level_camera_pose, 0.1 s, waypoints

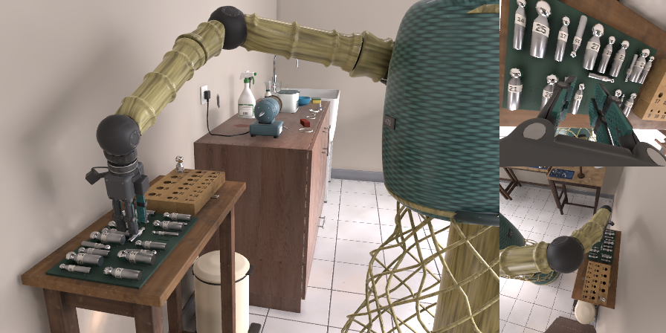R -282 423 886, -4 97 26, 25 -24 94, 33. Camera 510, 0 31 95, 100 0 0
R430606472496597526525476594033

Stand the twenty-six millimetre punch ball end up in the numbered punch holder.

R427608457505597524524476594033
